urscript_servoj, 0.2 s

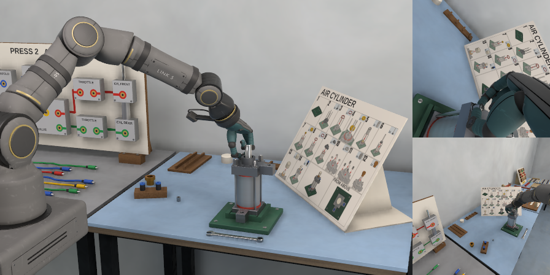R joints 11 46 -36 84 54 27 -53, 524 -338 948, -8 -14 -99, 92 -39 -2, 0, tips 17 29 90, 15 47 92, 6 37 57. Torso joints 581. Base. Camera -849 -769 1414, 90 35 -27, 35 -94 -2
servoj([0.1974, 0.7976, -0.6363, 1.4596, 0.9395, 0.4739, -0.9283])
rq_move(255)
set_thumb([0.017, 0.029, 0.090])
set_index([0.015, 0.047, 0.092])
set_middle([0.006, 0.037, 0.057])
set_torso([0.581])
set_base([0.000, 0.000, 0.0000])

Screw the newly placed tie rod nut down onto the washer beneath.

servoj([-0.1558, 1.1131, -1.1403, 1.3609, 0.8122, 0.6612, 0.0264])
set_thumb([0.018, 0.053, 0.072])
set_index([0.021, 0.025, 0.072])
set_middle([0.006, 0.037, 0.055])
